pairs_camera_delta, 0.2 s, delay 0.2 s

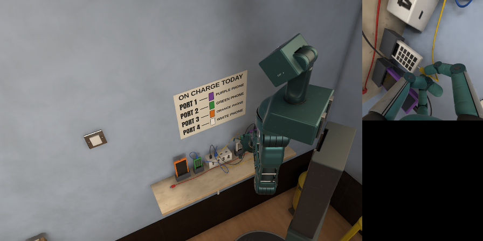R 357 119 1583, -29 -13 95, -29 -93 -22, 21, tips 0 30 107, 11 6 137, -12 7 137. Base. Camera 1285, -12 -75 -65

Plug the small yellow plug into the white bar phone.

position x=+0 y=+4 z=+4 rotation rx=-0.1 ry=+0.0 rz=+0.0 grip=-15 thumb thumb_x=+0 thumb_y=+0 thumb_z=+0 index index_x=-11 index_y=-6 index_z=-8 middle middle_x=+11 middle_y=-6 middle_z=-8
